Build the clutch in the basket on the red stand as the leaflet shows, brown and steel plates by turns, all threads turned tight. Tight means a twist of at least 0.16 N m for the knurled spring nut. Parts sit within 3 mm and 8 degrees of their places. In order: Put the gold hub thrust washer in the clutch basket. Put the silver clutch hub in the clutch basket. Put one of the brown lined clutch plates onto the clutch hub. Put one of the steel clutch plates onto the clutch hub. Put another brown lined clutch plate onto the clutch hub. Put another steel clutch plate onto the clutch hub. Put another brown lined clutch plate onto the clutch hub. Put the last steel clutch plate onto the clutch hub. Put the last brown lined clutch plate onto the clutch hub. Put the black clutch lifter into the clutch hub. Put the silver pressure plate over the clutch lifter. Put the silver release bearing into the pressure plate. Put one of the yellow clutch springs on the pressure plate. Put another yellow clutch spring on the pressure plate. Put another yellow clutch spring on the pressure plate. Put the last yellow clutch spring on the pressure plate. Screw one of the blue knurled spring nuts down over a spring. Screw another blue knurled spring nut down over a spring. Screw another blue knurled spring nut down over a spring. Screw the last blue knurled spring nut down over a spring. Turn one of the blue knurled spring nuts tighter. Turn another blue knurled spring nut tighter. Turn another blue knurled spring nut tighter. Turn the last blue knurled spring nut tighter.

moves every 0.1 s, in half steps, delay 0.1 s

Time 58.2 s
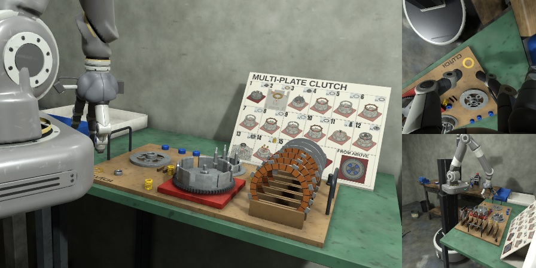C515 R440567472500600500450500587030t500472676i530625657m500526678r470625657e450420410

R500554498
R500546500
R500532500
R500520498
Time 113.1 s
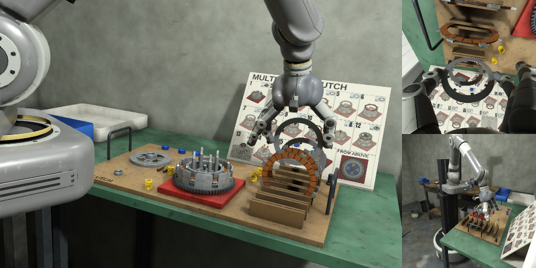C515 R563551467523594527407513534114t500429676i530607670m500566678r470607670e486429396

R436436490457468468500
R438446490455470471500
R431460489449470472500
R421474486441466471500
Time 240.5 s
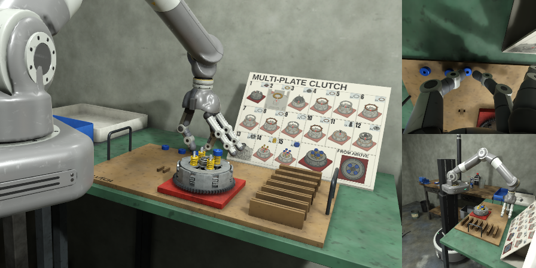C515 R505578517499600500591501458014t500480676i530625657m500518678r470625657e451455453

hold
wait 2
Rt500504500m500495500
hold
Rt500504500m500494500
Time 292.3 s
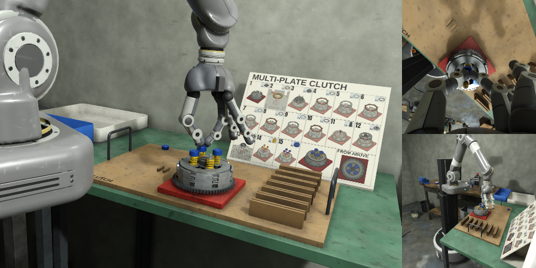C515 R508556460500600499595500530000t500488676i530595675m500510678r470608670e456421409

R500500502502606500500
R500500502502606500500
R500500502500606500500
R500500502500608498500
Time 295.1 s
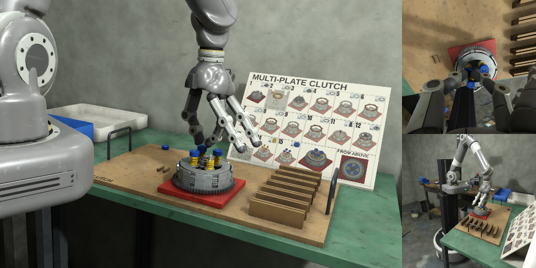C515 R508555460500600500583500445006t500485676i530624657m500514678r470624658e452421411

R501500504500394500500
R501500504500394500500
R500500502500394500500
R498500502500394500500
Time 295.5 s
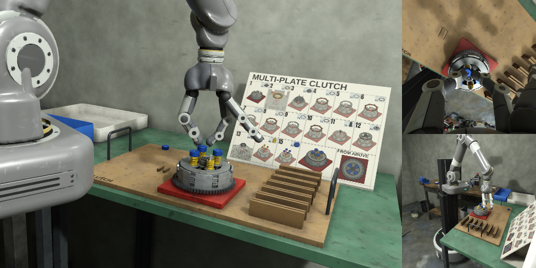C515 R508555461500600500597500523006t500485676i530625657m500514678r470624658e456421408

R498500502500394500500
R498500500500394500500
R496500501498394500500
R496500501498394500500
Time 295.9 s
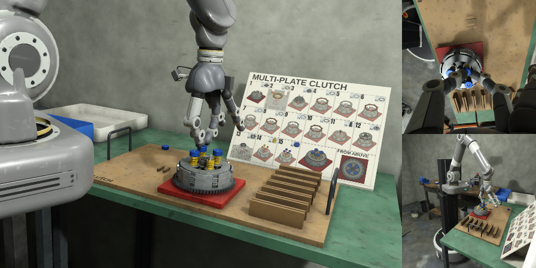C515 R508555461500600500549500587006t500484676i530625657m500514678r470624658e459421406

R498500500500396500500
R498500498500398502500e507498493
R498500498500400502500
R496500501500400500500
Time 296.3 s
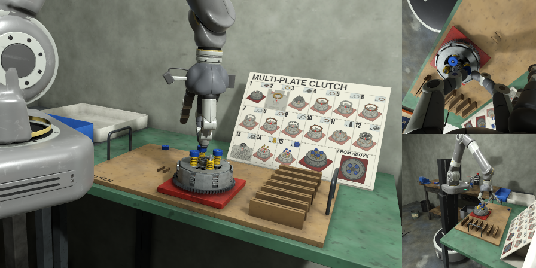C515 R507555461500600500472500596006t500484676i530625657m500514678r470624658e461421404

R498500498500398500500
R499500496500398500500
R499500496500400500500
R500500498500398500500
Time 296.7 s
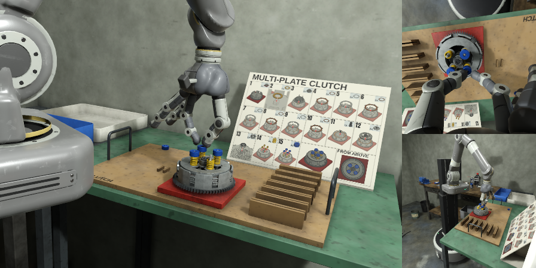C515 R506555461500600500408500540006t500484676i530625657m500514678r470624658e464420401

R500500498500398500500
R499502496500400500500
R499504496500412500500
R500502498500450500500
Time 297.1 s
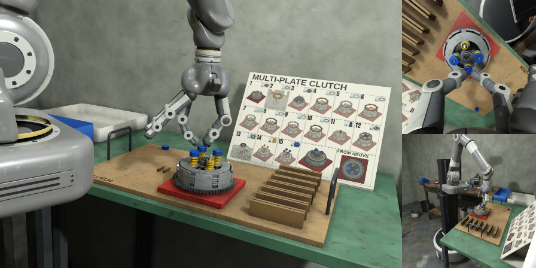C515 R506555460500600500404500473006t500484676i530625657m500514678r470624658e466421399

hold
hold
hold
R500500500500500500500
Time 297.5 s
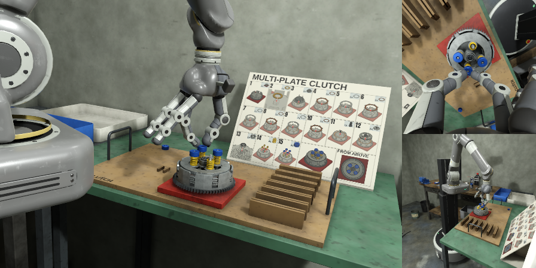C515 R506556460500600500412500452006t500484676i530625657m500514678r470624658e467421398

Rt500505500m500495500
hold
Rm500495500
R500502500m500498499
Rt500504498i500498502m500492497r500499500
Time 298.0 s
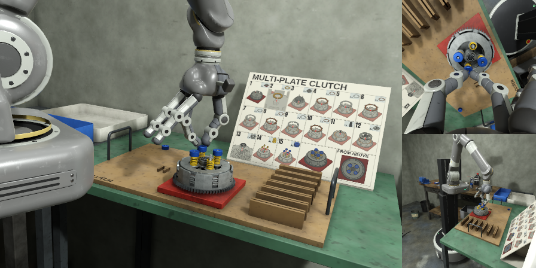C515 R506555460500600500412500452000t500488676i530625657m500511679r470624658e467421398

Rt500507497i500495504m500487494r500496503
R500502500500514500500t500509496i500493506m500483493r500492506
R500502502500552500500i500492506r500493506
R500502502500586500500i500492506r500495504
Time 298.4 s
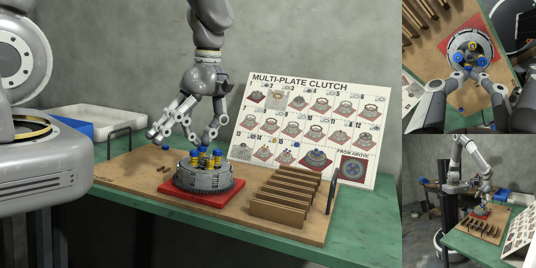C515 R506555460500600500410500456000t500488676i530621660m500511678r470616665e467421398

R500502502500600500500i500492506r500497502
R501502504500604500500i500492505r500497502
R501502504500604500500i500492505
R501502504500604500500i500492505r500497502
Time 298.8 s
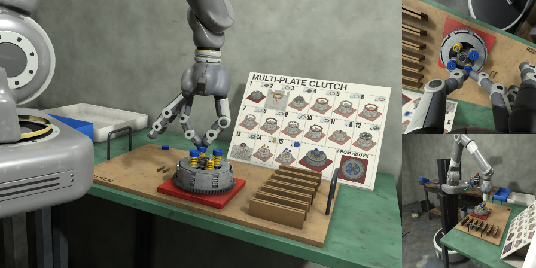C515 R506555461500600500403500525000t500488676i530611667m500510679r470610669e465421400

R500502502500604500500i500492504
R500502502500604500500i500492504
R500502502502602500500i500493504
R500502502502602500500
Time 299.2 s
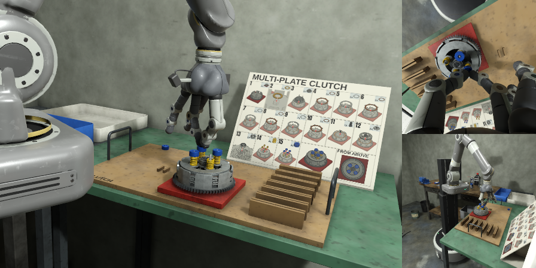C515 R507556461500600499449501586000t500488676i530601672m500510679r470607671e462421403

R502502502500604502500i500496503
R503502504500606502500
R502502502500606500500e482502517
R500502502502608500500
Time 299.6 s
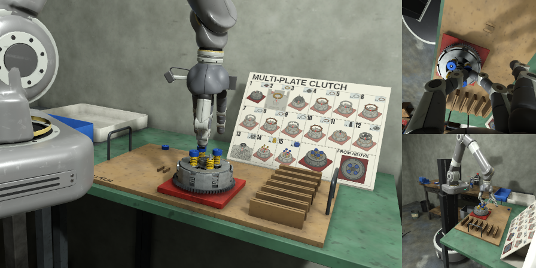C515 R508556461500600499525501597000t500487676i530597676m500509679r470607671e460421406

R500502502502608500500i500498500
R500502502502608500500
R500502502500608498500
R500502502500608498500
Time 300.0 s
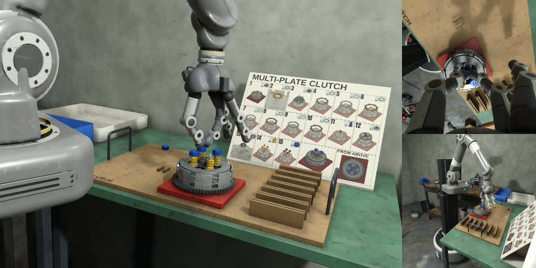C515 R508556460500600500588500548000t500487676i530594676m500509679r470607671e456421408

R500502502502610500500
R500502502502610500500
R500502502502608498500
R500502502500608498500
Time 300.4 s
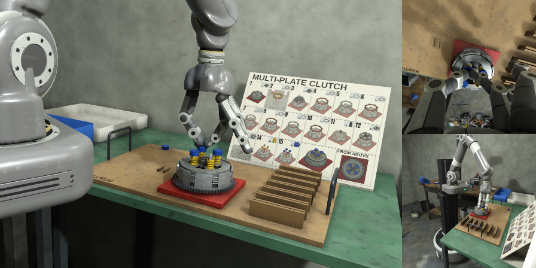C515 R508556460500600500591500459000t500487676i530594676m500509679r470607671e452421411

R500502502500608500500
R500502502502608500500
R500502502502608498500
R499502504500608498500
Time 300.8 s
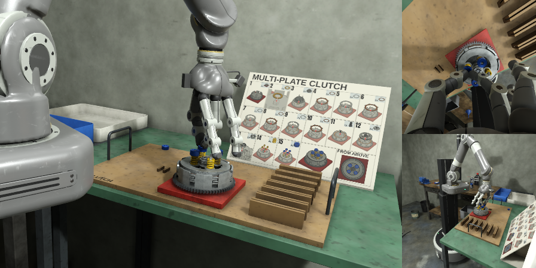C515 R507556459500600500541500409000t500487676i530594676m500509678r470607671e449422414

R499502504500608500500
R501502504502608500500
R500502502502610500500e466512530
R500502502500592500500
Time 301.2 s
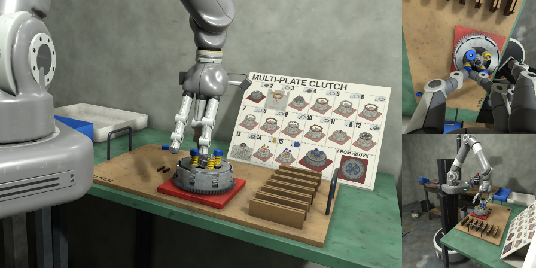C515 R506556460500600500462500407000t500487676i530594676m500509678r470607671e444423418

R501502504500548498500
hold
hold
hold
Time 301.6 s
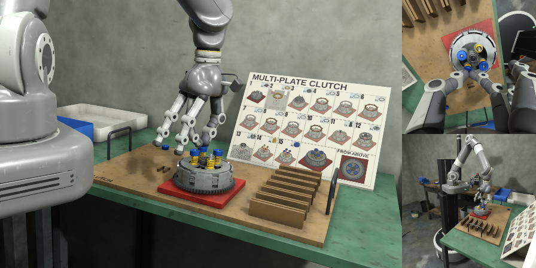C515 R506556460500600500428500431000t500487676i530594676m500509679r470607671e439425422

R502500502t500509496i500503499m500486493r500501499
R504498499500492500500t500505498i500513494m500493496r500507495
R504498499500454500500t500499499i500518490m500501498r500514490
R504498499500412500500t500497500i500522486m500504500r500515488
R504498499500392500500t500496500i500519487r500510492
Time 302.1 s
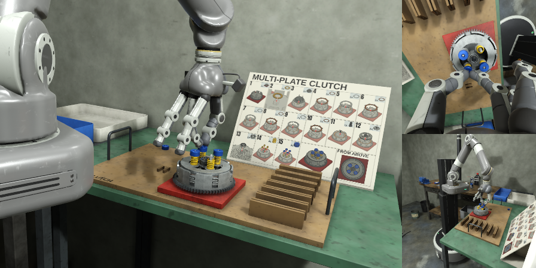C515 R506556460500600499439499421000t500488676i530605671m500511678r470612667e441424421

R504500499500392500500i500514489m500502500r500507494
R504500499500392500500i500507494
R504500499500394502500
R502500502500394502500
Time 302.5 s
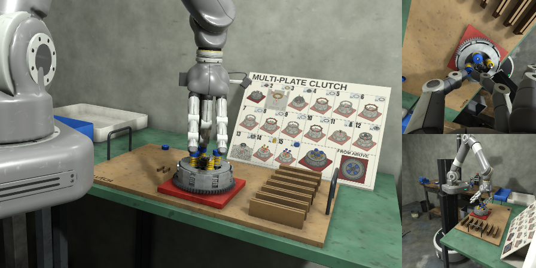C515 R507556460500600499516499401006t500485676i530622659m500514678r470624658e447422415

R502500502500394500500i500503497
R502500502500394500500i500503497
R500500502500394500500i500503497
R501500504500394500500i500503497
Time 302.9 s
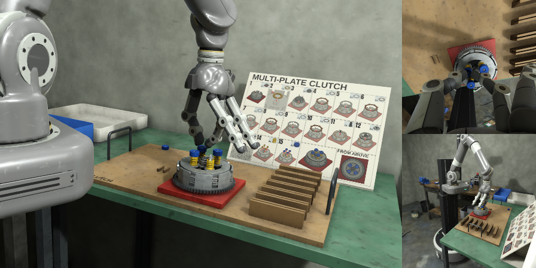C515 R508556460500600499588500453006t500484676i530619662m500514678r470624657e452421411

R501500504500394502500i500503497
R500500502500394502500i500503497
R500500502500394500500i500503497
R498500502500392500500
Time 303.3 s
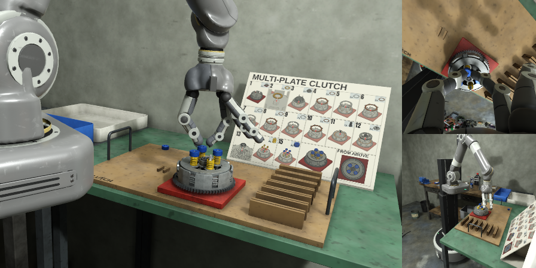C515 R508556461500600500597500523006t500484676i530617663m500514678r470624657e455421409

R496500503500394500500
R498500500500394500500
R498500500500394500500i500506495
R498500500500394500500
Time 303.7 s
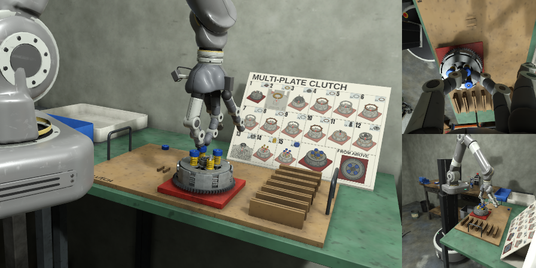C515 R508556461500600500540500591006t500484676i530615665m500514678r470624657e459421406

R496500501500396500500
R496500501500398500500i500505496
R498500498500400500500i500505496
R498500498500398500500i500505496
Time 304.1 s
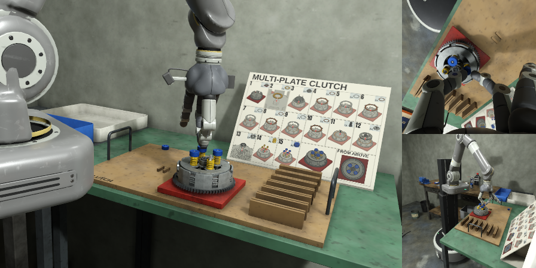C515 R507556462500600500472500596006t500484676i530619662m500514678r470624657e461421404

R498500498500398500500i500504496
R498500498500398500500i500503497
R499500496498398500500
R499500496498400500500
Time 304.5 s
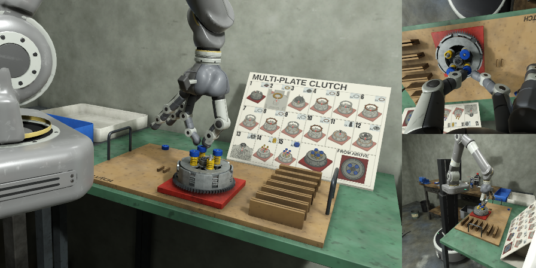C515 R506556461500600500412500548006t500484676i530623658m500514678r470624657e464421401

R500500498500400500500e507500493
R500502498500398500500
R500504498500412500500
R502502498500450502500
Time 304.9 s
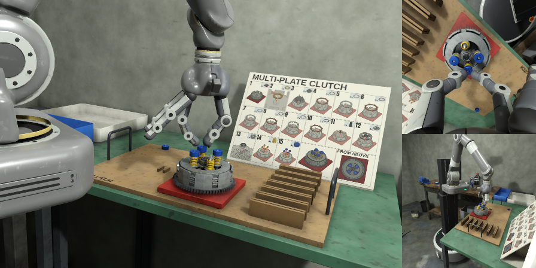C515 R506556461500600500404500473006t500484676i530624657m500514678r470624657e466421399

hold
hold
hold
Rt500504500m500495500
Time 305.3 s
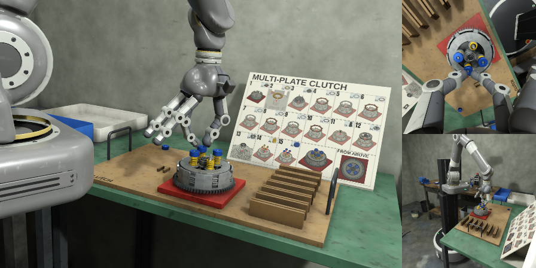C515 R506556460500600500412500452006t500484676i530624657m500514678r470624657e467421398

hold
Rt500504500m500495500
Rt500505500m500494499
Rt500501500m500497499
Rt500504498i500497503m500491496r500498501
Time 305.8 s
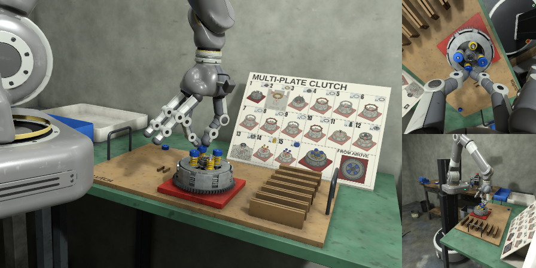C515 R506556460500600500412500452000t500488676i530624657m500511679r470624657e467421398

Rt500507497i500493506m500486494r500494505
Rt500509496m500484493r500493506
R500502500500512500500i500492506r500492506
R500502502500552500500i500492506r500492506
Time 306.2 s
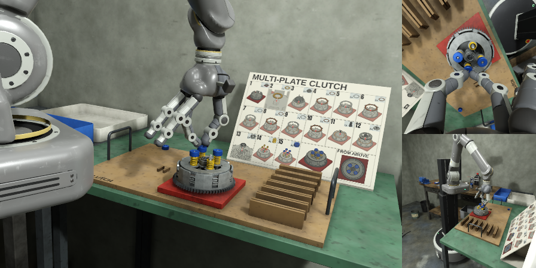C515 R506556460500600500410500456000t500488676i530618663m500510679r470618663e467421398

R500504502500588500500i500492506r500492506
R500504502500602500500i500492505r500492505
R500502502500604500500i500492505r500492505
R501502504500604500500i500492505r500492505
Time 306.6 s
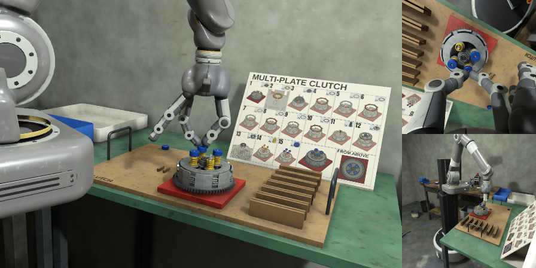C515 R506556461500600500403500525000t500488676i530608670m500510679r470607670e464421401

R501502504500602500500i500492505r500492505
R501502504500602500500i500492504r500492504
R500502502500604500500
R500502502500604500500
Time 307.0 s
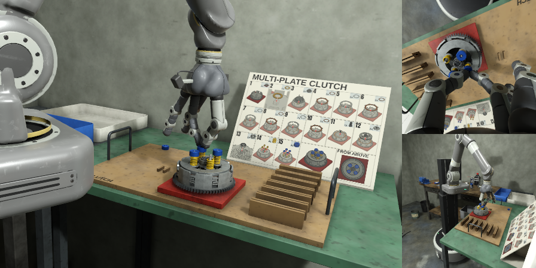C515 R507556461501600500441500580000t500488676i530599674m500510679r470599674e463421403

R500502502500604502500i500496501r500496502
R500502502500602502500
R502502502502604500500
R502502502502608500500
